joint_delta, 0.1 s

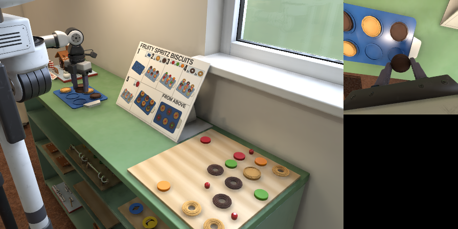R joints -98 90 86 118 88 95 146, 569 266 81, -3 0 -100, 22 -97 0, 50. Torso joints 618. Camera -80 -787 560, 69 56 -46, 64 -77 0

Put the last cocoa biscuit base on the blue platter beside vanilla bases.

R487498501430514494541497 T497
